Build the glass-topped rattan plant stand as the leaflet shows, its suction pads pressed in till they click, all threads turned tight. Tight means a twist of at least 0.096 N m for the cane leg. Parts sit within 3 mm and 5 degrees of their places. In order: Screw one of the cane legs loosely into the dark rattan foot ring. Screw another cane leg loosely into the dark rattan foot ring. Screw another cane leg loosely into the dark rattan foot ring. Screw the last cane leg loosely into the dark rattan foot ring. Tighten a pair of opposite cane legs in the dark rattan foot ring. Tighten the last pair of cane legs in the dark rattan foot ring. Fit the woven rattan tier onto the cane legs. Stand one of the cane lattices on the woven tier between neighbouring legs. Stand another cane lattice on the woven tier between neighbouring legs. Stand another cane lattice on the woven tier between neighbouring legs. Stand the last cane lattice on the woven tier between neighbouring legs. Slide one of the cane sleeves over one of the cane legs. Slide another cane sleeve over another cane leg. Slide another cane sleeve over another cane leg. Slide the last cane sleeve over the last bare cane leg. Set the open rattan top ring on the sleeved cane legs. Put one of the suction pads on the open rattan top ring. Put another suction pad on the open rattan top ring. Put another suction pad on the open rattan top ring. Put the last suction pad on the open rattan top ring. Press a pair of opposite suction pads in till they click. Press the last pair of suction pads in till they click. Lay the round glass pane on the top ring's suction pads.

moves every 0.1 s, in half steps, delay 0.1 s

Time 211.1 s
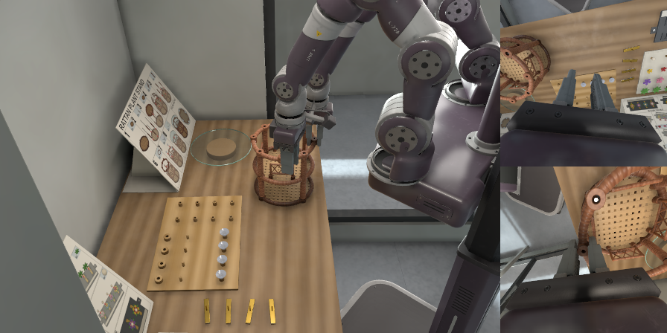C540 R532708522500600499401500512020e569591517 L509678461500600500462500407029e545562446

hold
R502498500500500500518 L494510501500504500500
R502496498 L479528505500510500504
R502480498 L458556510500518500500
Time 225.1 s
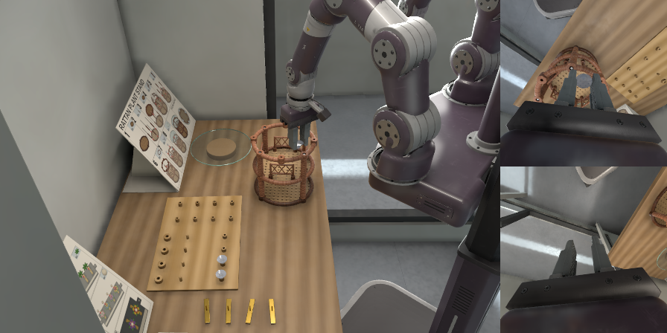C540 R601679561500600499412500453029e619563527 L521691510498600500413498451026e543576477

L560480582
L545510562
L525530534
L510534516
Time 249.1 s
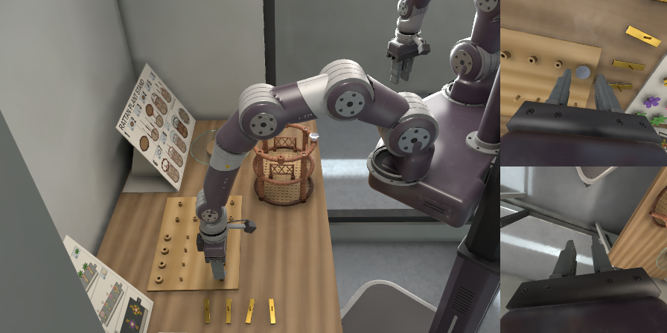C540 R601678561500600499412500453029e619563528 L461739432499600500499500400042e494619434

L502532500
L502532500
L502524500
L502510500
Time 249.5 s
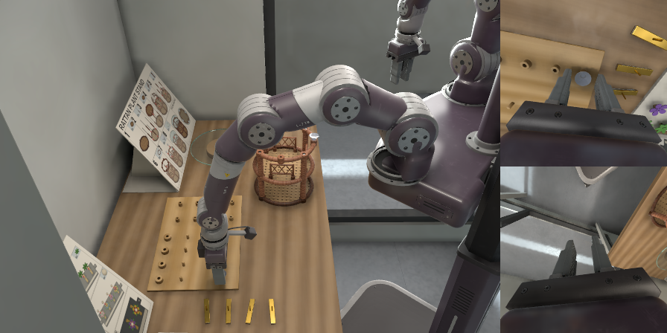C540 R601678561500600499412500453029e619563527 L461746432500600499499499400042e493626434

L504500501500500502460
L504496501500500500460
L502496500500500500469
hold
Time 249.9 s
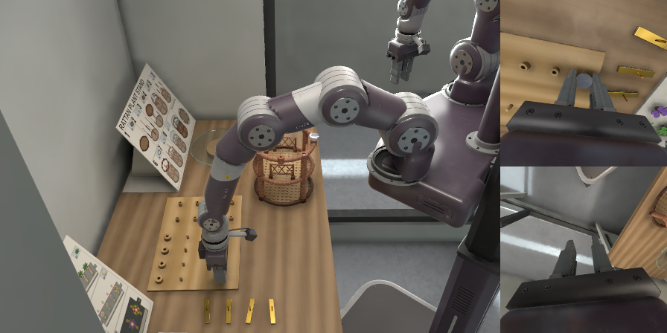C540 R601678561500600499412500453029e619563528 L461746432499600499499499400026e493626434

L502488500
L504472501
L510446514500504500500
L523422536500510500500
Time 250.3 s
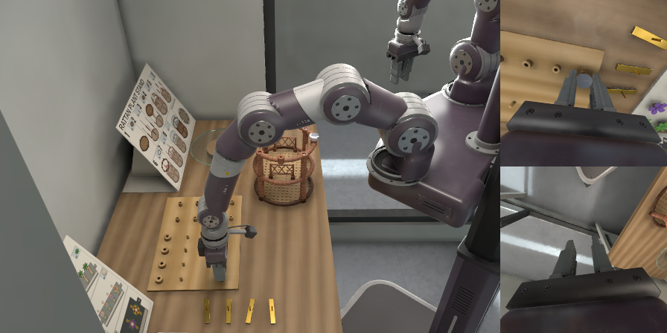C540 R600678561500600499412500453029e619563528 L462742432499600499499499400026e493624434

L540410565500518500500
L556414592500526498500
L566424606500530498500
L570426612500532498500
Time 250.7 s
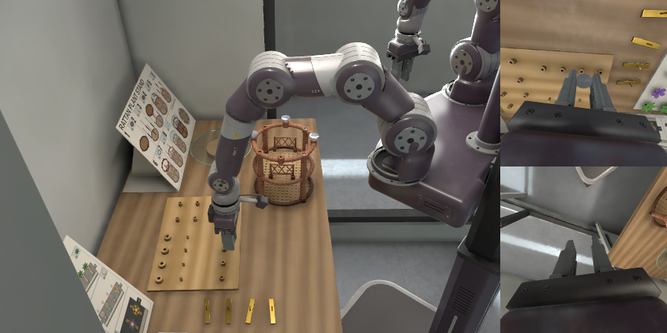C540 R601678561500600499412500453029e619563528 L472723450498600499482498402026e502602447

L570428610503532496500
L571428612503532496500
L570428610502530498500
L568428610502530498500
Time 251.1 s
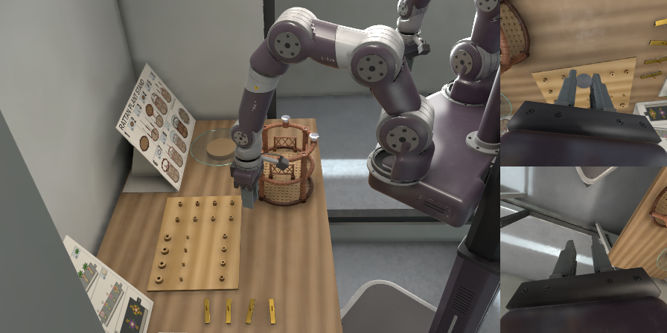C540 R601679561500600499412500453029e619563528 L484710470498600499463499407026e511592458

L568428610501532496500
L570428612501532496500
L563436601502530498500
L552452583502524498500
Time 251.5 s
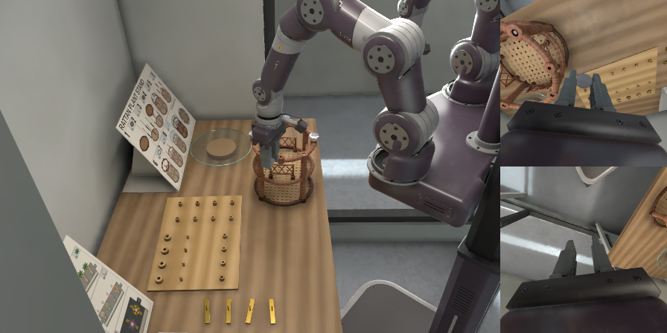C540 R601679561500600499412500453029e619563528 L500694495498600499442498419026e530579470

L537476558503516496500
L521506532501510496500
L508518513
L504512503
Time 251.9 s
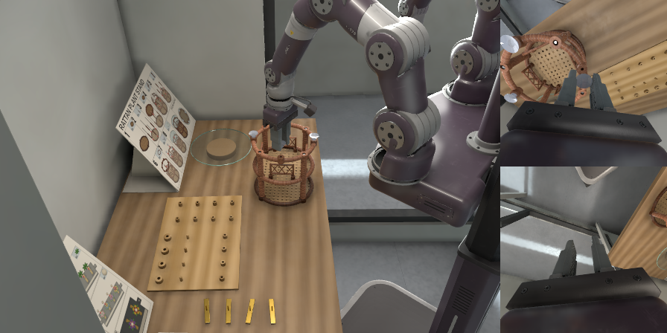C540 R601679561500600499412499453029e619563527 L505693503500600500435499424026e532579474

L502502498
hold
hold
L500508500
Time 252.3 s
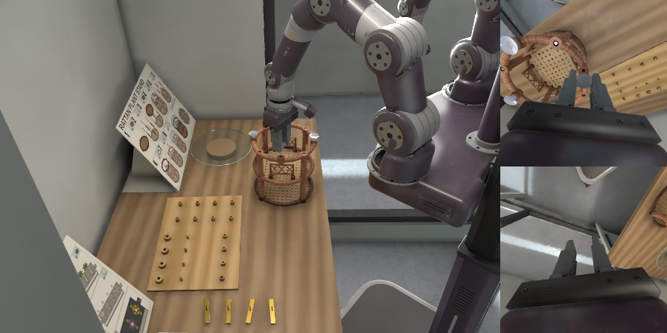C540 R601678561500600499412499453029e619563527 L505694503500600500435500424026e532579474

L500520500
L500526498
L500524498
L500520498
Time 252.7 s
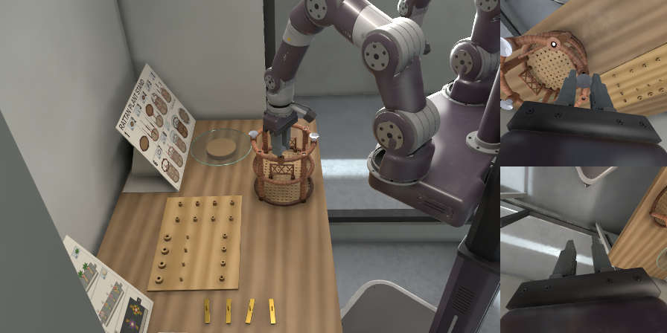C540 R601679561500600499412499453029e619563528 L505698504500600500435500424026e531582476

L500516498
L502510498502500500500
hold
hold
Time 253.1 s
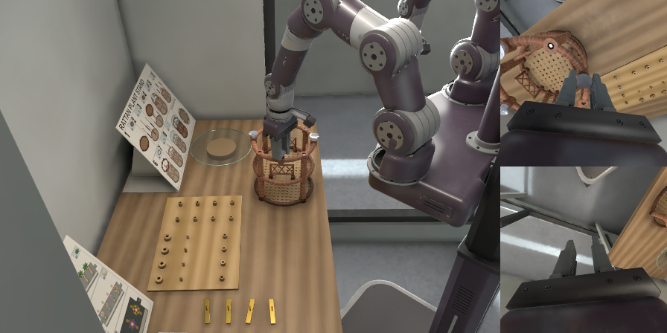C540 R601679561500600499412499453029e619563527 L505701504500600500435500424026e530584477

hold
R487502490 L500498498500500500516
R467506479500498500497 L500496498
R435514460 L500482498
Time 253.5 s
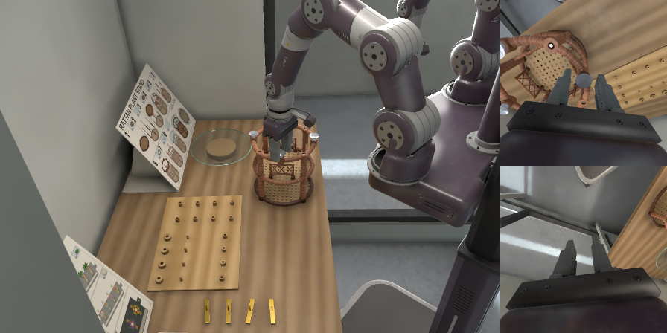C540 R599679560500600499412500453029e619563528 L505701504500600501435500424042e530584477

R407518445 L498462500500502500496
R389522434500498502497 L490440513500510500500
R380524427500496502494 L477432529500524500489
R376526424499496504500 L455456556500544500500
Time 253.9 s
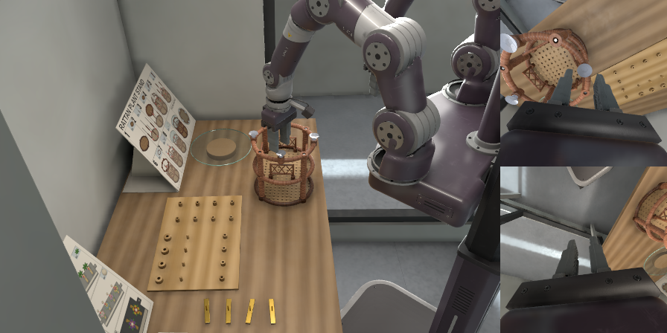C540 R580683549502600500413502451020e609565527 L504692506499600501431500427027e532580475

R374526424497496504497 L437488579500560500490
R374526426 L429514590498566500500
R376526428497498504500 L432522585500564500497
R382526429497496504500 L450520563502550500500
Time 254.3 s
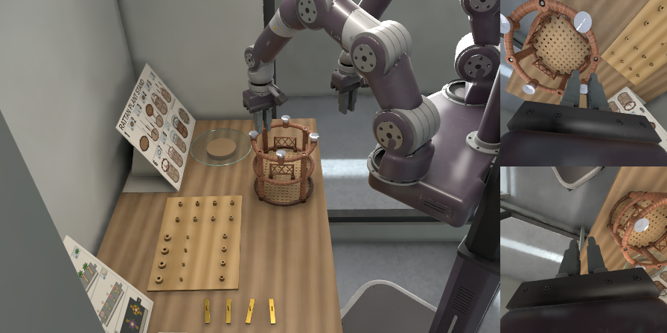C540 R554689535502600500414502449017e591572523 L491690522500600499408500461014e527585481

R395522433497496504497 L472512538502532502500
R421514447 L489504519
R451508466
R476504484
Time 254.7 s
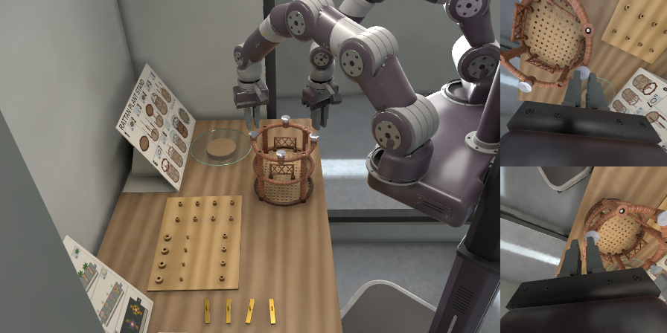C540 R533694523502600500415502448014e576581516 L485693529499600500402499480014e523594487

hold
hold
L502498498500502500500
L502498498
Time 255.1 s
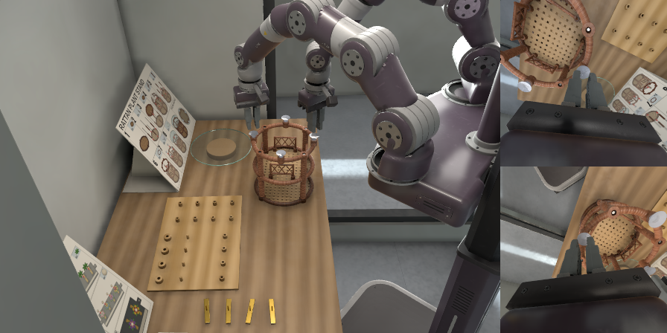C540 R532694522501600499415501448014e575582516 L485693529499600500402499480014e523594487

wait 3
L502498500
hold
L504498501
hold
hold
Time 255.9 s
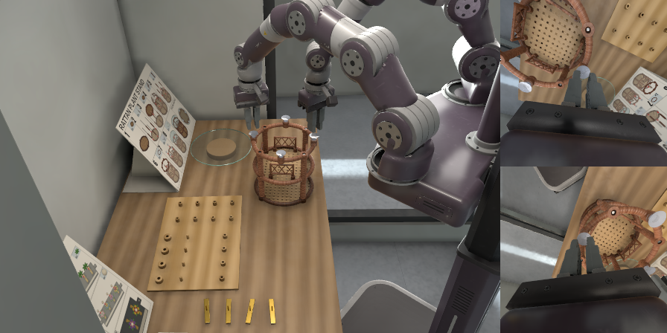C540 R532694522501600499415500448014e575582516 L485693529499600500402499481014e523594487

hold
R502508498 L502510500
R500520498 L502520500
R500526500 L502526498
R500522500 L500522500
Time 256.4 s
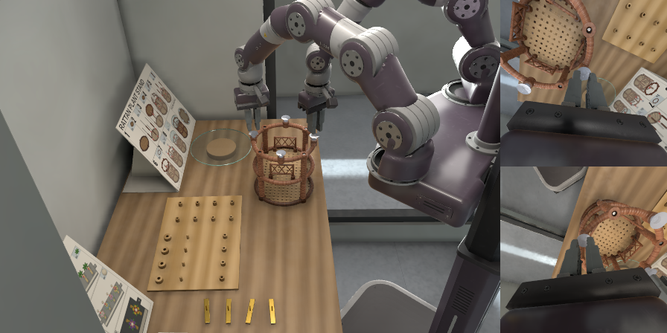C540 R532697522501600499415501448014e574584516 L486696529499600500402499481014e522596488

R502518500 L502520498
R504516499 L502514498
R504514499 L504512499
R502518498 L502518498
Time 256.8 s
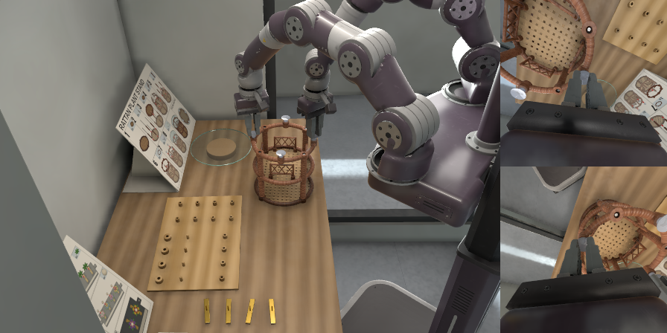C540 R532700522501600500415500448014e572586516 L485699530499600500402499481014e522598489

R502522500 L502520498
R502522500 L502522498
hold
hold
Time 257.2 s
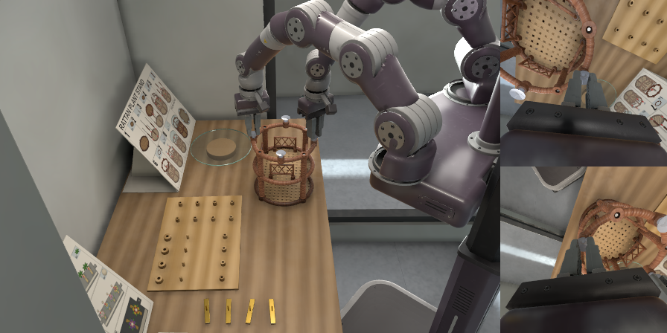C540 R532700522500600500415500448014e572586517 L485699530498600501402498481014e521599489

hold
R502514500 L504514499
R502506500 L504506499
R502494500 L504494499
R502482498500498500500 L504480499
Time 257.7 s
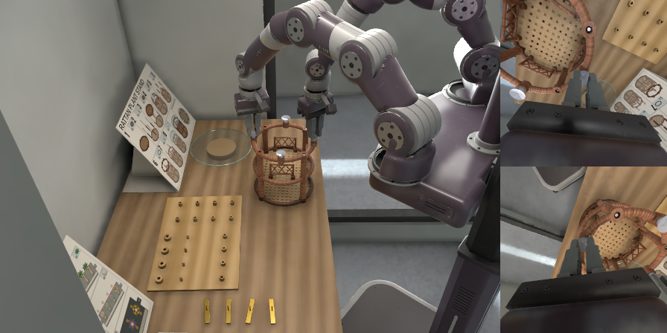C540 R532700522501600500415500448014e572586517 L485699530499600500402499481014e521599489

R504472501500492502500 L505470497
R508470503500482502500 L505468491500498500500
R505478519500472500500 L504476476
R500486540502466500500 L504484460
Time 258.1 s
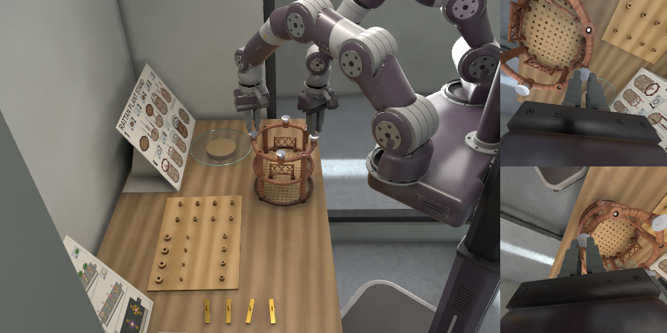C540 R532696523500600499418500442014e575583516 L486695529499600500402499480014e523595487

R488492561500464500500 L512494439
R476496575500464500500 L524498425500498500500
R460498575502464500500 L545498422
R446500571502464500500 L560496426
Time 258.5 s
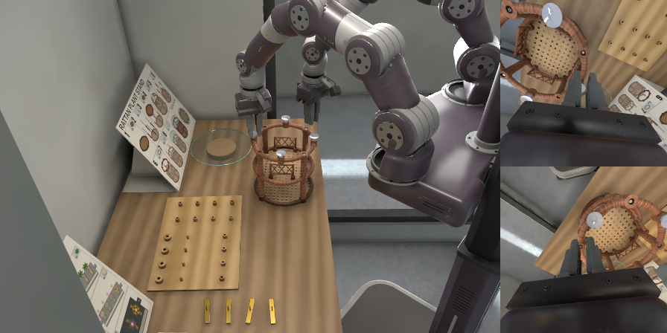C540 R530694534500600499435499424014e574584523 L487693518499600500402499479014e524588481

R437500555502464500500 L570498442
R435500540502466500500 L569498460498498500500
R444500524502470502500 L558498477
R462500512502476502500 L540498488
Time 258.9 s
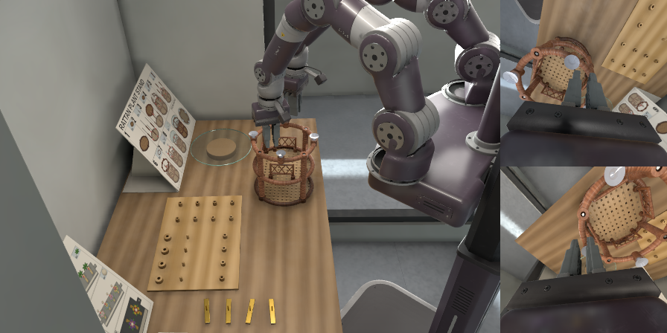C540 R517694546501600499457500410014e568592529 L500693505499600501402499478014e530580475

R481498503502486502500 L525500494
R494498499
hold
hold
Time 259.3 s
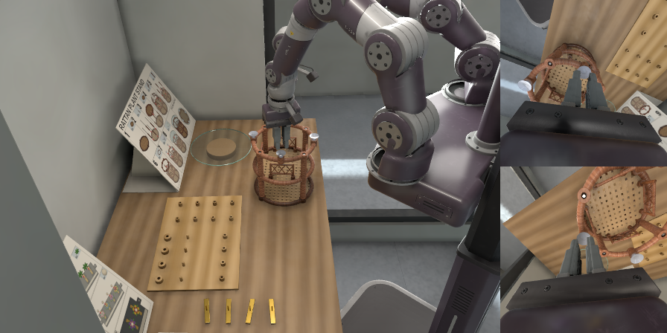C540 R512695548500600500467500405014e565596530 L505693504499600500402499478014e533579474

R502508498500500500500 L500508500
R502518498 L498520500
R502524500 L500526500
R502524500 L502524498
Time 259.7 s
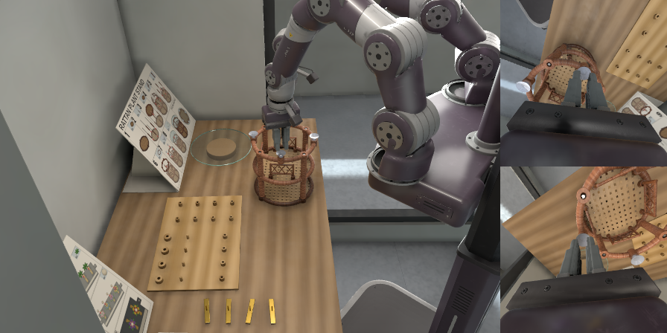C540 R512697548501600500467500405014e564598530 L505696504499600500402499478014e532581475

R502520500 L502518498
R502516498 L502516498
R502514498 L502514500
R502518498 L502518500
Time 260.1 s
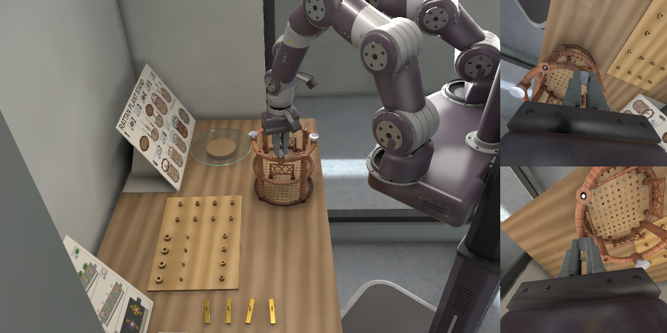C540 R512700548500600500467500405014e564599530 L505699504499600500402499478014e531583476

R502522498 L502520500500500498500
R502522498 L502520500
R502522498 L502522500
hold
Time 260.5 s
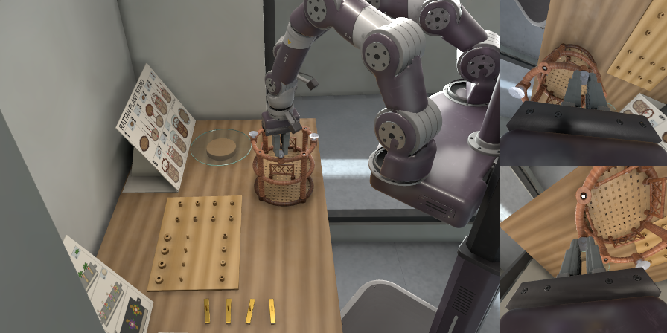C540 R512701548500600500467500405014e563600531 L505699504499600501402499478014e530583477

hold
R502514498 L502514500
R502506498 L502504500
R502494498 L502492500
R500482500500500500504 L502480498
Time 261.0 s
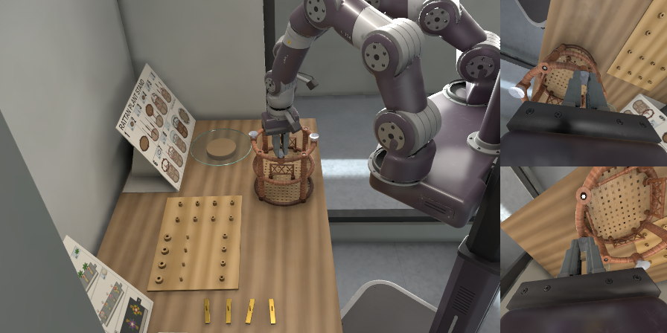C540 R512701548500600500467500405014e564600530 L505699504499600500402499478014e530583476

R485472504503496509500 L504464499
R466470509507488519504 L505458491500496500500
R432468522515478535500 L507456471500484500500
R401462535523470550504 L504458446500468500505
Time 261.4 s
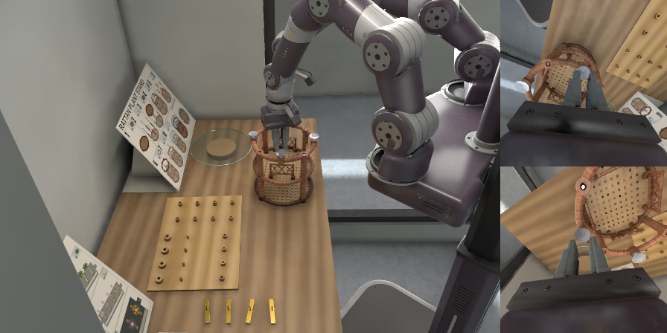C540 R508697549495600502471500404022e565597530 L505693503500600500403500477014e533579474

R381454548533464562500 L502464411500448500500
R378448558542462567504 L503472387500434500504
R408456558544468557500 L505480393498438500500
R443466556540478543500 L505484414498448500500
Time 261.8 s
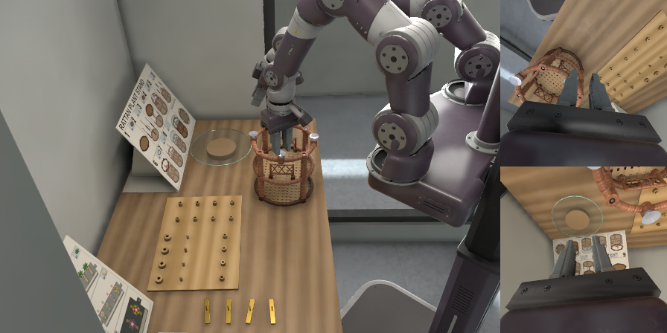C540 R482687560450585518494518402030e566598531 L505685484499600501419500442023e537570458

R459474554537482536500 L505486428498456500500
R466478547531484533500 L504488436498462500500
R483486532521492521500 L505492458498476500500
R496492514511498510500e525548494 L503496482e499498494
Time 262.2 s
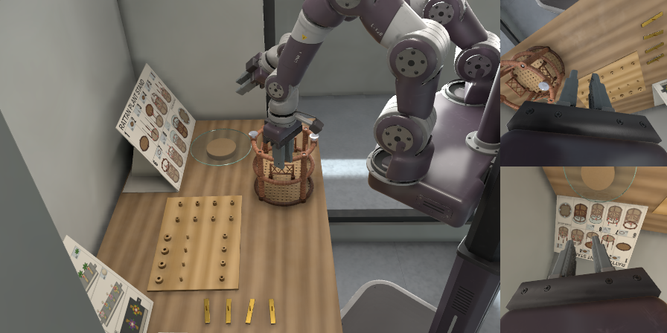C540 R474683570429565528500540408030e569606533 L505683469500600501439501420023e539567451

Le493498503
hold
R502498502
R504498513509498505505 L502496484498490500503
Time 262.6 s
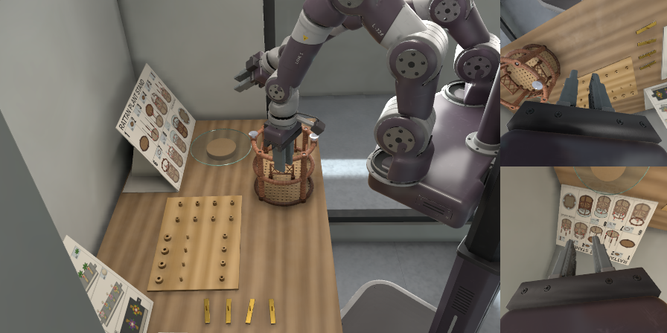C540 R473682571428563530499542409030e571609532 L505683468500600501441500419023e539566451

R505490545531494519500e510522512 L504488446498468500500
R507482572554490529507e506532523 L506482412500448502503
R523486585572486532500e515548531 L506480396500440502500e515490472
R546496578584482529504 L505480393500438500500e520486452
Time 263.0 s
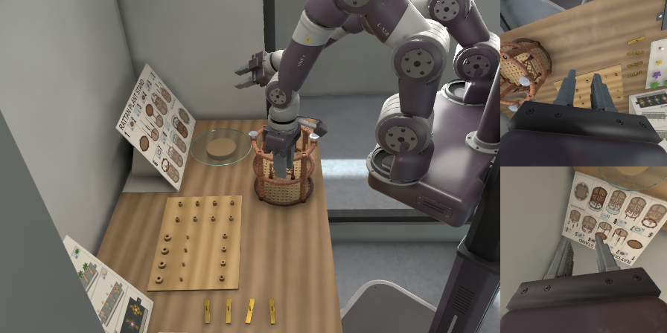C540 R474681579421548537498559419039e572613534 L505681459499600500458500409029e540564446

R570512558587480524500 L504482412498448500500e514490464
R586530530586478518504 L506488438498462500500
R597550499575474510500 L503492466496480499500
R601568475562472504504
